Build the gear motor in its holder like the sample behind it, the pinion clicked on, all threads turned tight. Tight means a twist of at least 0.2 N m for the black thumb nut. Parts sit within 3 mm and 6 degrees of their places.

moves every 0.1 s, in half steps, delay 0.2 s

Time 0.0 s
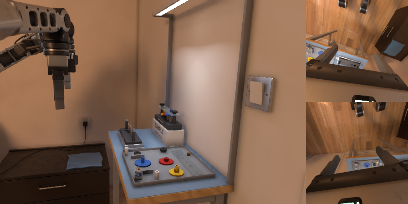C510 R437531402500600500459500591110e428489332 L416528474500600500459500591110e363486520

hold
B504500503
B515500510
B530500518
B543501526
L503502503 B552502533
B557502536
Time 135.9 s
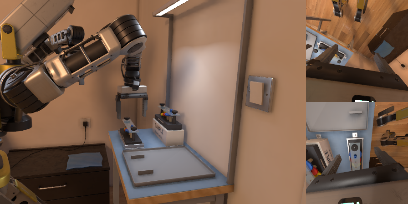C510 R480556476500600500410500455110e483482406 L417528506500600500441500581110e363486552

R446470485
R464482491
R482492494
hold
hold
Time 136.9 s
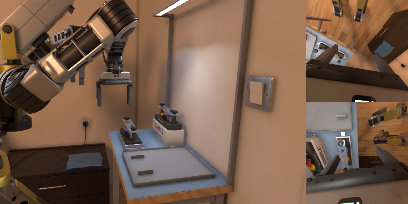C510 R465545472500600500410500456110e478475402 L417528506500600500441500581110e363486552

hold
hold
hold
hold
hold
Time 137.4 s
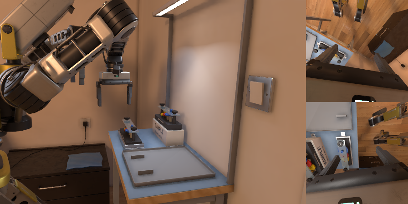C510 R465545472500600500410500456110e478475402 L417528506500600500441500581110e363486552

done
